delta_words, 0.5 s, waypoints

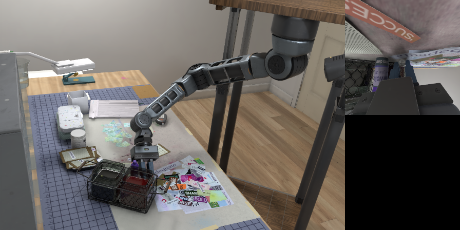R -27 829 1013, 19 63 -75, 92 14 36, 18. Camera 850, 4 48 88, 100 -8 0

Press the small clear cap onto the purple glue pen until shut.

R right 2 up 32 away 5 tipaway 0 close 18
